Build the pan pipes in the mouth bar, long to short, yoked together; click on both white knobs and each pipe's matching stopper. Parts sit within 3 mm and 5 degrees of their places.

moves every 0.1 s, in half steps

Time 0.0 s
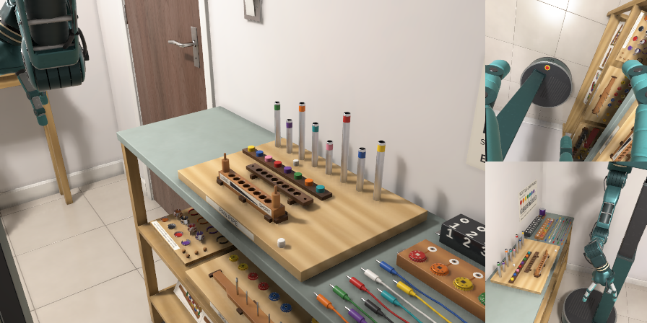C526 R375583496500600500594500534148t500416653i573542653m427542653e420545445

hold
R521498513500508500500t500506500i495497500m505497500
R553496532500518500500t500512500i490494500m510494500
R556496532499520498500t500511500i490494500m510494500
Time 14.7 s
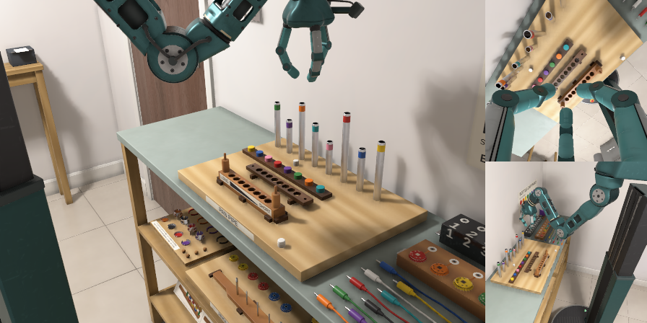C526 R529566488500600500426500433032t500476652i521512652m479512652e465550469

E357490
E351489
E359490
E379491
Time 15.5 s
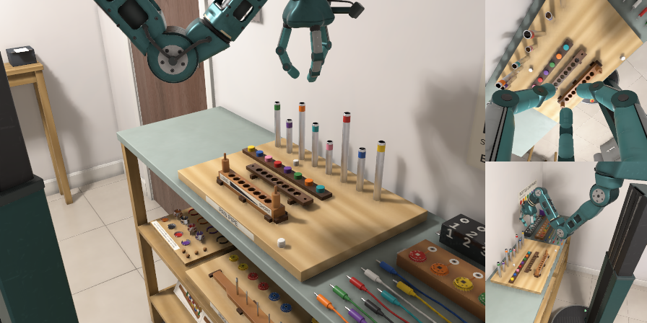C526 R529566488500600500426500433032t500476652i521512652m479512652e465550469

hold
hold
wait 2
R510500506
R523502513
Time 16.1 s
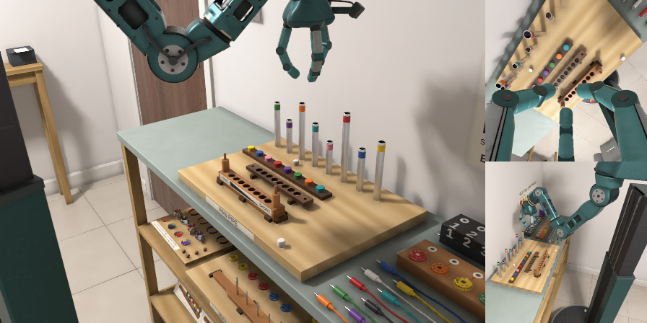C526 R529566488500600500426500433032t500476652i521512652m479512652e465550470

R539514522500502500500
R550534531
R562550538
R568558540501502498500
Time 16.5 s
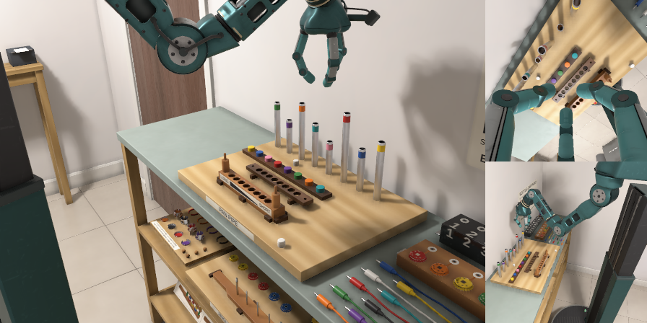C526 R539572494499600500425499433032t500476652i521512652m479512652e470546472

R565562537
R555562530501502498500
R537556521
R521544513
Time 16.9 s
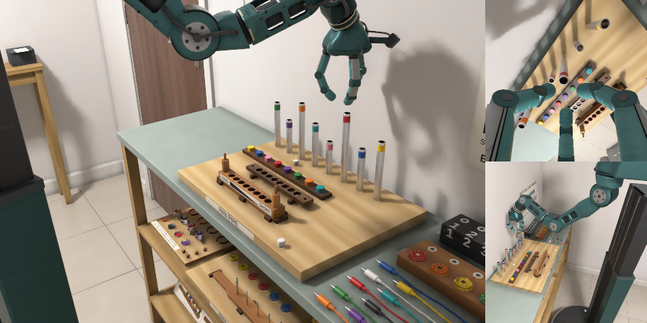C526 R551585500499600500425499434032t500476652i521512652m479512652e475542475

R509526506
hold
hold
hold
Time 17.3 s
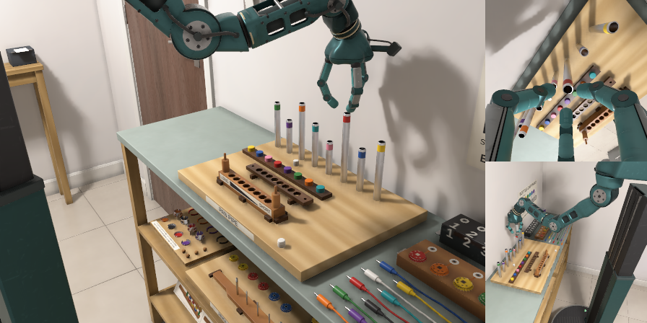C526 R552588501500600500425500434032t500476652i521512652m479512652e475542476

R503516497t500503500i499499500m501499500
R504532495t500508500i494496500m506496500
R502538494t500512500i491495500m509495500
R501532498t500507500i490495500m510495500
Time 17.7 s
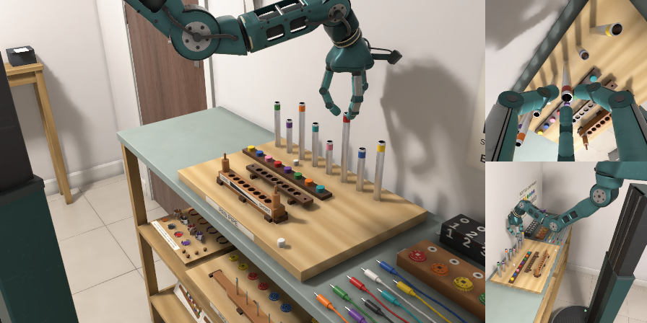C526 R552593500500600500425500434021t500483653i517510652m483510652e475542475

R500518500t500509496i489494495m511494495
Rt500501500i501500500m501500500
Rt500515493i484491490m516491490
R500500500t500526484i469482476m530482476
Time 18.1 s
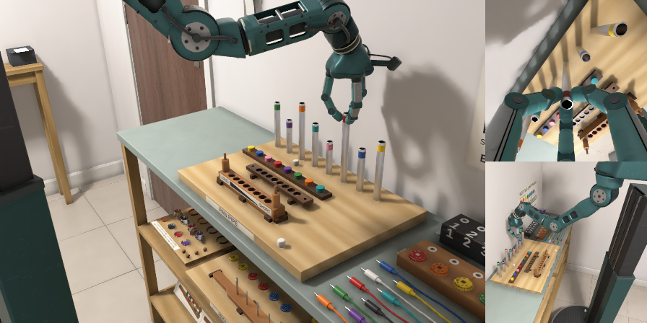C526 R552595500500600500425500434011t500487652i513507652m487507652e474542475

Rt500534474i460477461m539477461
R500496500t500533475i462478462m538478462
R500474500t500531477i462478464m538478464
R498452499t500531476i462478463m538478463
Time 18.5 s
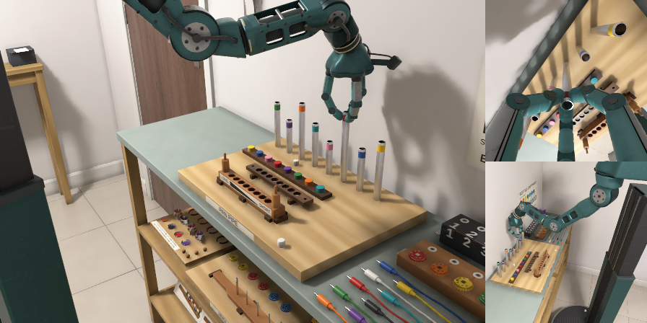C526 R552594500500600500425500434008t500489651i511507651m489507651e474542475

R487448501500498500500
R468462500500494500500
R440478500500488500500
R414488500499484502500
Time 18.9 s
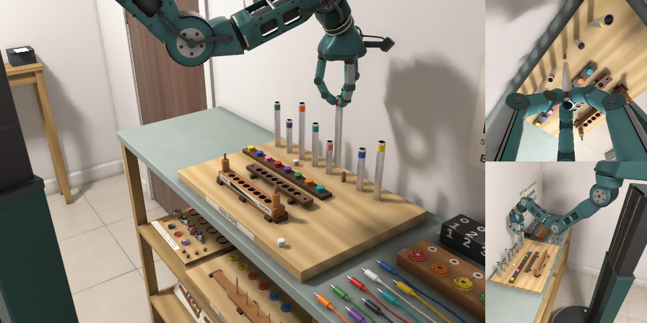C526 R546585500501600500427501431008t500489651i512507651m489507651e470546474

R396492502499482502500
R386494500499480502500
R380496499499478502500
R382498500499478502500
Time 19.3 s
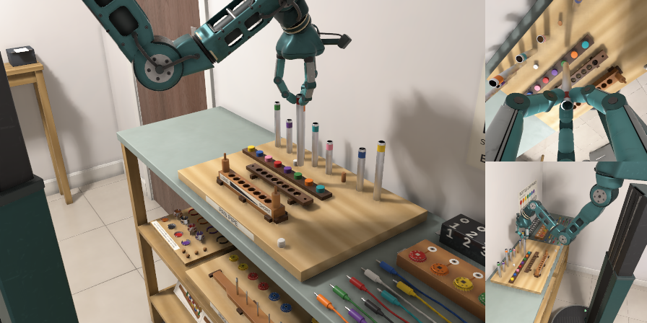C526 R523584500501600500438501422008t500489651i512507651m489507651e454556472

R382498500499478502500
R382498500499478502500
R386498500499480502500
R397500500499484502500
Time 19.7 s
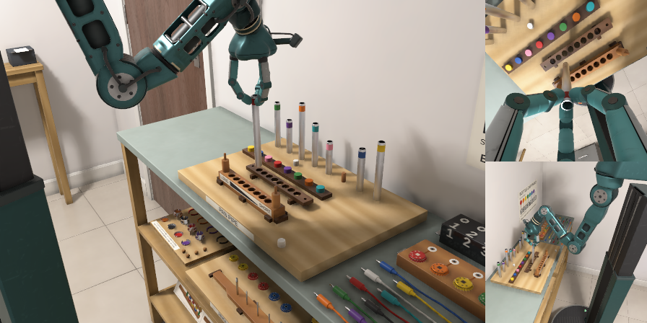C526 R499583500502600500450501413008t500489651i512507651m489507651e437562469

R420508501499490502500
R446516500
R474512500
R491506501501500503500
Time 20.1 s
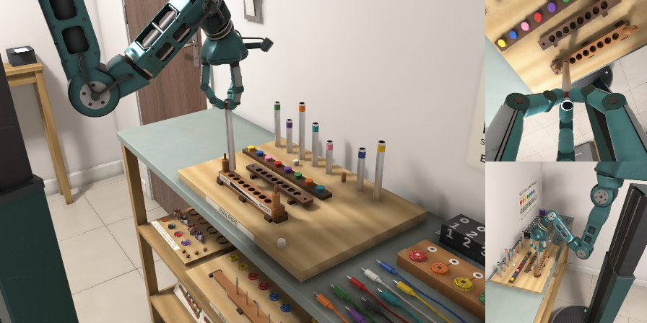C526 R487585500501600500454500411008t500489651i512507651m489507651e426564466

R500502500
hold
hold
hold
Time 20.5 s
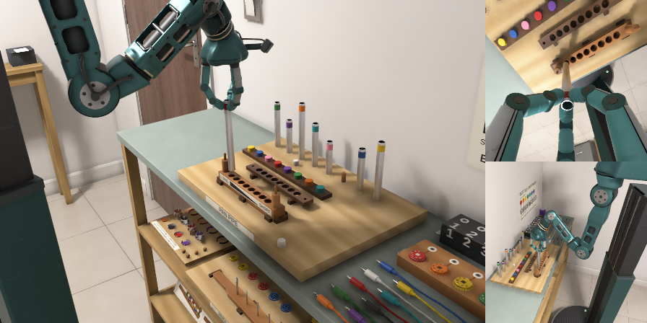C526 R487585500500600500454500411008t500489651i512507651m489507651e426564466

R499508497
R497518497
R499520497
R500514500
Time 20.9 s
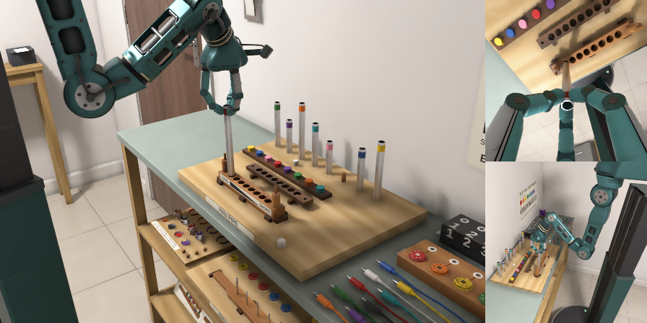C526 R486588500500600500454500411008t500489651i512507651m489507651e424564466

R500512500
R500512500
R500508500
hold
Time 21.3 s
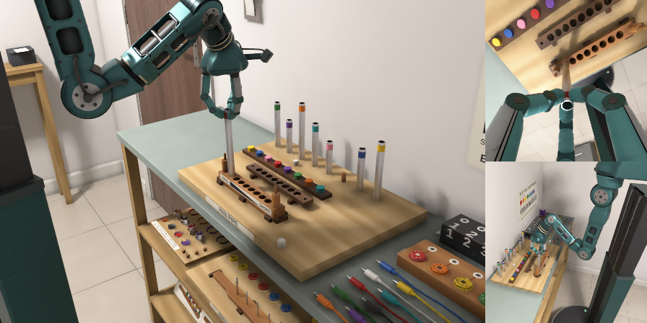C526 R486590500500600500454500411008t500489651i512507651m489507651e423564465

hold
R501518503t500524484i469482474m531482474
R502532505t500509495i488493493m512493493
R501526503t500499500i500500501m500500501
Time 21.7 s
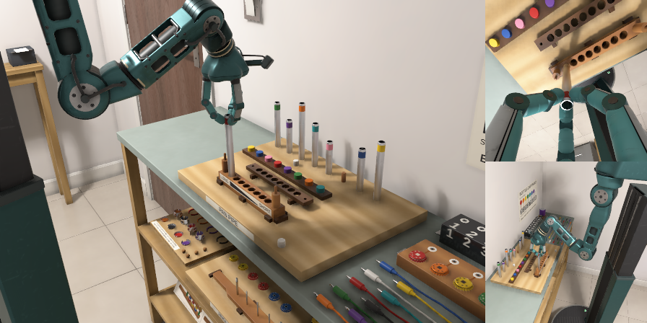C526 R487595500500600500454500411010t500488651i512507651m488507651e422564465

Rt500499500i501501500m499501500
Rt500499500i501501500m499501500
R500498500t500499499i501501499m499501499
R500476500t500494500i504503500m495503500
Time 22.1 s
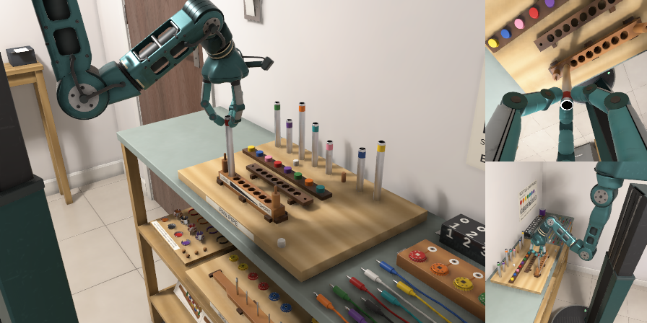C526 R487594500500600500454500411015t500486651i514508652m486508651e422564465

R503456503t500490500i508505500m492505500
R515456512500504500500t500491501i506504501m494504501
R530470523500508500500t500495501
R552488538499514502500
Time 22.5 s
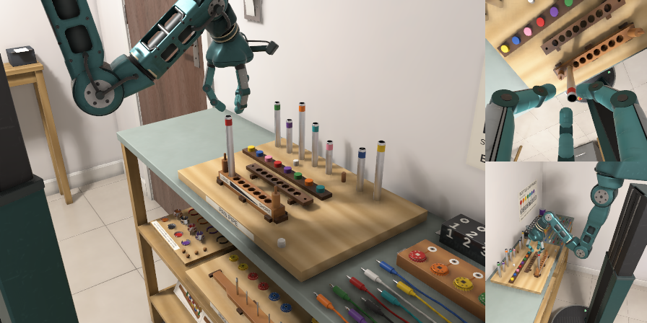C526 R491587503501600500451500413031t500476652i521512652m479512652e428564467

R572498552500520500500
R587504563500524500500
R593508569500526500500
R595508570501526498500
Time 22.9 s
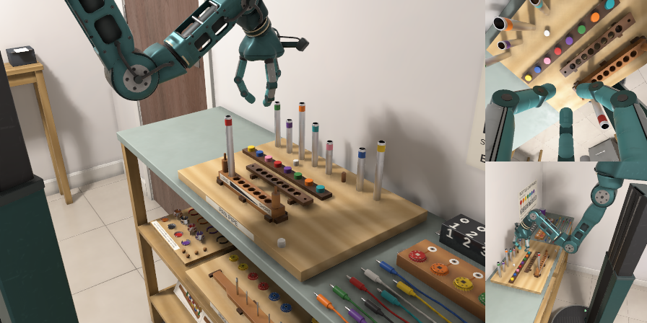C526 R506588515499600500439499421031t500476652i521512652m479512652e443560476

R595508570501526498500
R592508567501524498500
R585510562501520498500
R567516548501512496500
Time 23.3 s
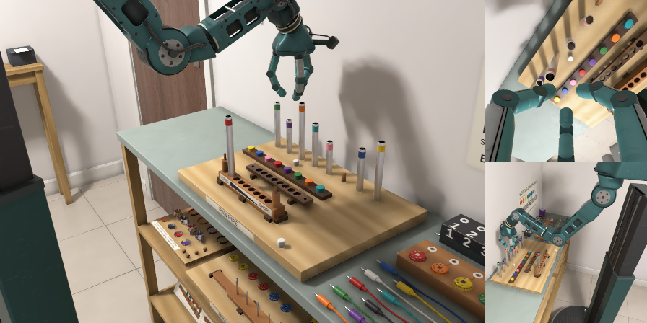C526 R527590530499600499425499433031t500476652i521512652m479512652e458551486

R545520533501506496500
R521516517
hold
hold
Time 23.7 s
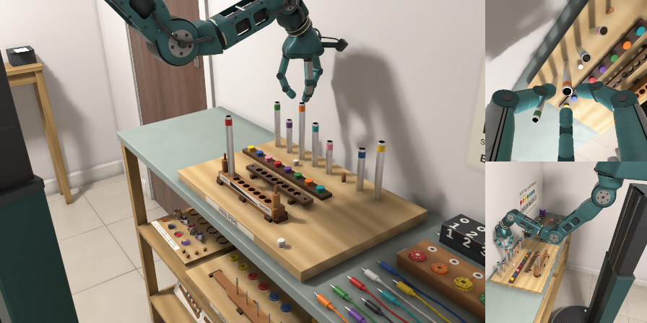C526 R531592533500600500424500435031t500476652i521512652m479512652e462548489

hold
hold
hold
hold
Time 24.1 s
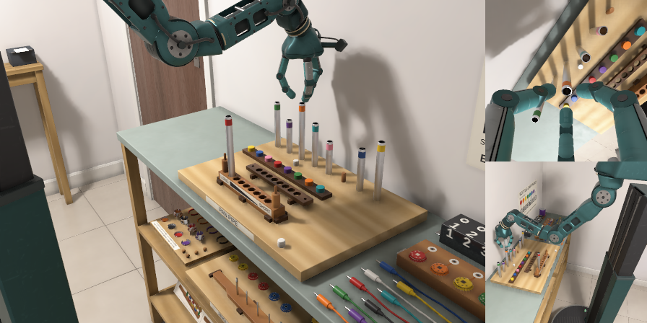C526 R531592533501600500424500434031t500476652i521512652m479512652e462548489

R503500499
hold
hold
hold
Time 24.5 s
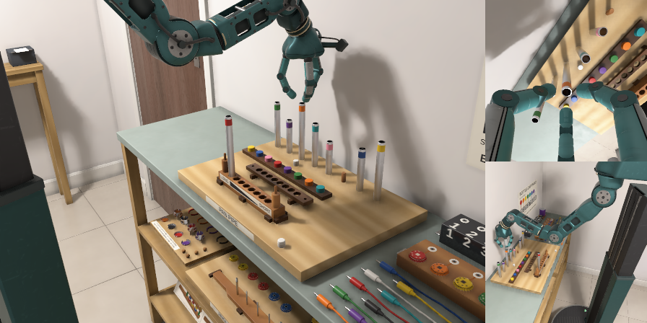C526 R532592533501600500424500434031t500476652i521512652m479512652e462548489

R498518499t500505500i495497500m504497500
R498536499t500511500i491495500m509495500
R498540499t500511500i490494500m510494500
R499530502t500508496i488493494m512493494
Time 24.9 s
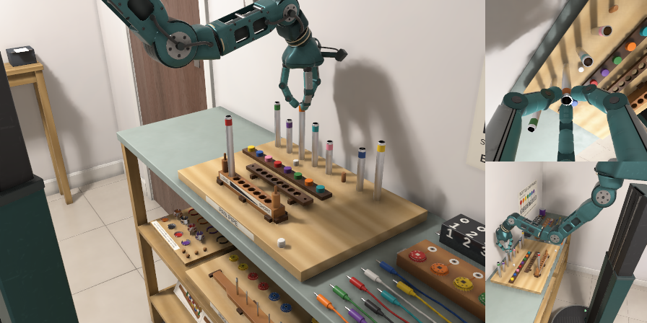C526 R531598532500600500424500435013t500486652i513508653m487508653e461548488

R500518500t500501500i499499500m501499500
Rt500512494i485491491m515491491
Rt500525486i471483478m529483478
Rt500534475i461477461m540477461
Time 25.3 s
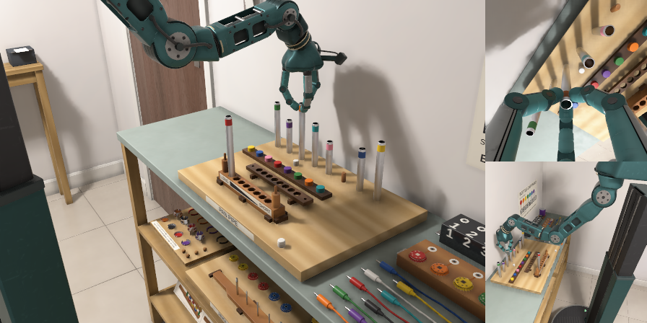C526 R531600532501600500424500434009t500487651i511506651m489507651e461549488

hold
R500496500m538478463
R500476500i462478463
R500456500t500532477
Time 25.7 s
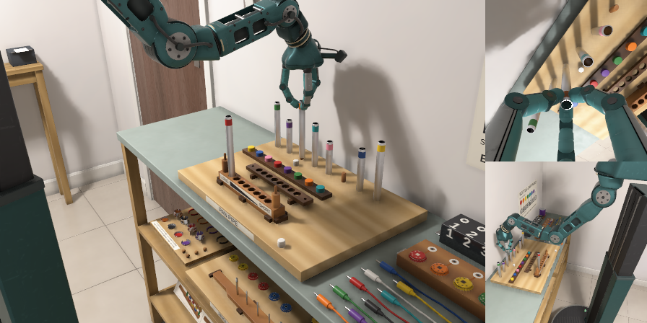C526 R531597532501600500424500434008t500488651i511506651m489506651e461549488

R493452495500498500500
R484460487500494500500
R466472471499490502500
R451480455499486502500
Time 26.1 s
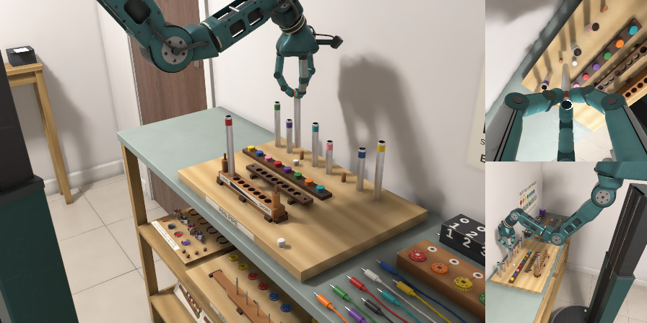C526 R527590529500600500428500431008t500488651i511506651m489506651e459550487

R435486442499482502500
R426490432500478500500
R420490430500476500500
R419490427499476502500
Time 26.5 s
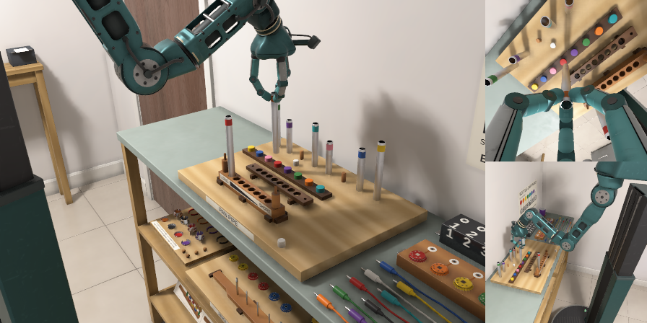C526 R511587515501600500440501420008t500488651i511506651m489506651e447558477

R420492430499478502500
R420494430499478502500
R425500434499480502500
R432506438499484502500
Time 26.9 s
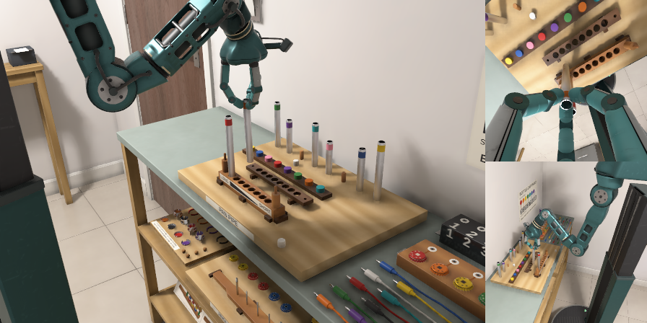C526 R495586501501600501452501412008t500488651i511506651m489506651e434563469

R449518456
R468526472499496502500
R487520489
hold
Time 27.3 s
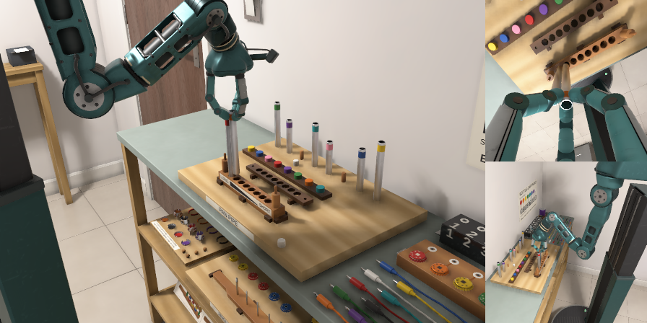C526 R489590496501600501454501411008t500488651i511506651m489506651e425564465

R502502501497500501500
hold
hold
hold
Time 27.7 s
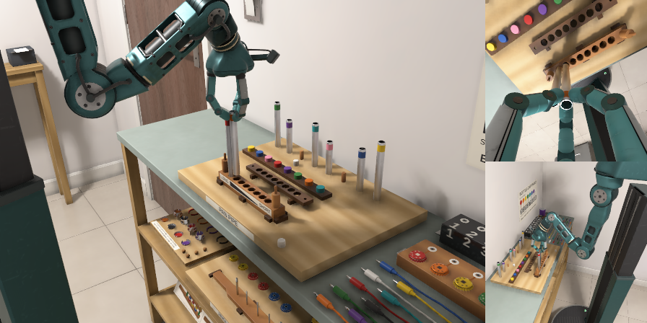C526 R490590496500600499454500411008t500488651i511506651m489506651e425564466

hold
R498508499
R499516497
R499518497
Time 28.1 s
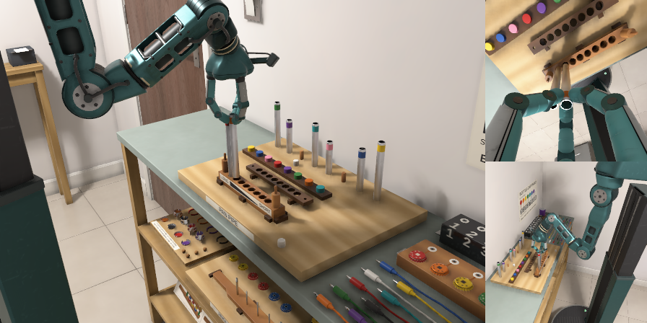C526 R489592496500600499454500411008t500488651i511506651m489506651e424564465

R500514500
R498512499
R500512500
R500508500
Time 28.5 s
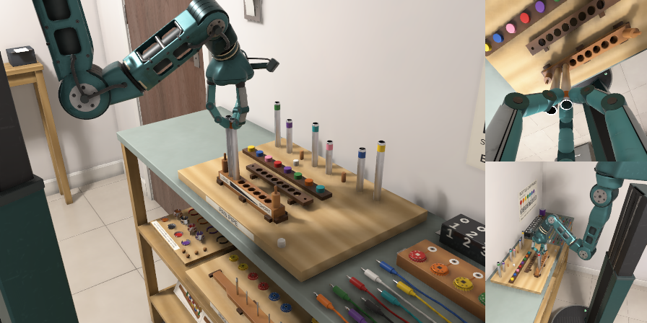C526 R489595495500600499454500411008t500488651i511506651m489506651e423564465

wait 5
R500498500
hold
hold
hold
R499516502t500518490i478487485m522487485
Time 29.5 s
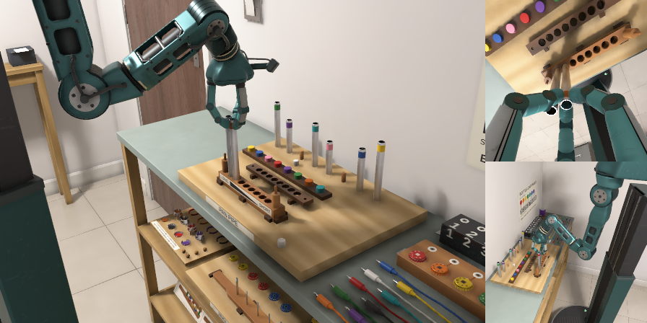C526 R489595496500600499454500411008t500488651i511506651m489506651e423564465

R499532502t500501500i499500500m501500500
R499528502t500499500i501500500m499500500
R500510500t500499500i501501500m499501500
Rt500499499i501501499m499501499
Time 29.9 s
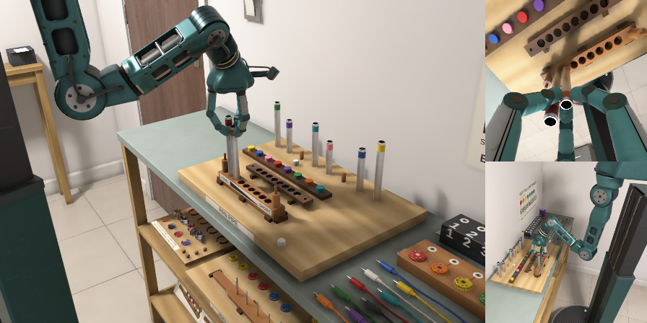C526 R489599496500600499454500411014t500485652i513508652m487508652e421564464

R500498500t500498499i501501499m499501499
R500476500t500491500i507504500m493504500
R503456499t500490501i508504501m493504501
R517456496500504500500t500493501
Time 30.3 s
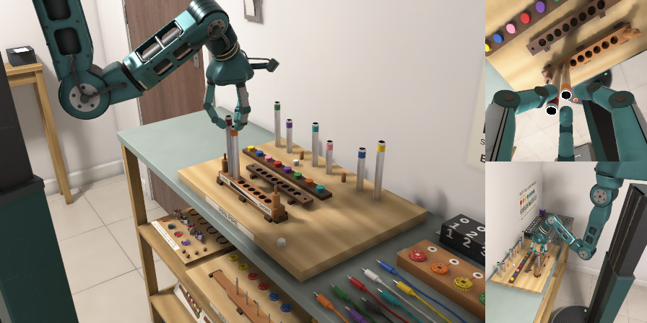C526 R490593496501600500454500411028t500477652i519511652m481511652e423564465

R538470491500508500500i503502501
R566486485500514500500
R589496482500518500500
R606502478500520500500
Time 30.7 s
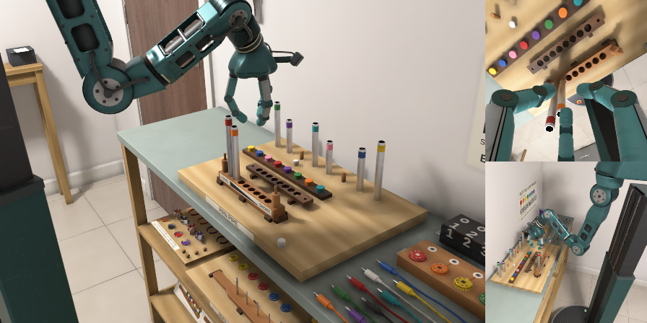C526 R504591492500600500445500416032t500476652i521512653m479512652e434563467

R613504476500522500500
R614506474500522500500
R614504474501524498500
R614504474501524498500
